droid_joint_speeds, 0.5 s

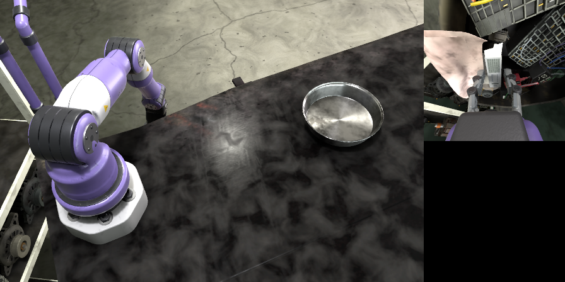R joints -57 98 68 -7 25 34, 123 243 633, -20 -9 -97, 42 -91 0, 37. Camera 81 -385 1545, 19 56 -81, 92 -39 -6

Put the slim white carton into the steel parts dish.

[0.00, 0.02, -0.03, 0.00, 0.02, 0.00, 0.77]
